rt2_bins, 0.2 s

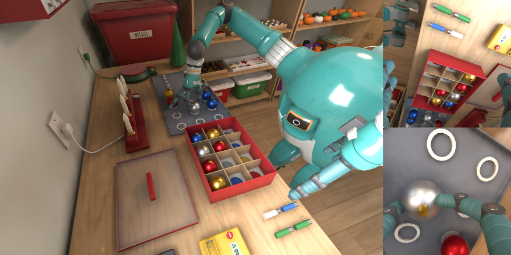R 483 -261 55, 20 14 -97, 86 45 24, 97, tips 0 -63 145, 12 -5 135, -12 106 125. L 370 252 221, 9 -24 -97, 95 33 1, 126, tips 0 75 145, 12 -74 147, -12 -74 147. Base. Camera 655 364 534, -20 -70 -69, -95 30 -4

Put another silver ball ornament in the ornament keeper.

0 128 128 128 128 128 128 90 128 130 128 128 128 128 128 128 128 128 128 128 128 128 128 0 128 128 128 128 128 128 128 128 128 128 128 128
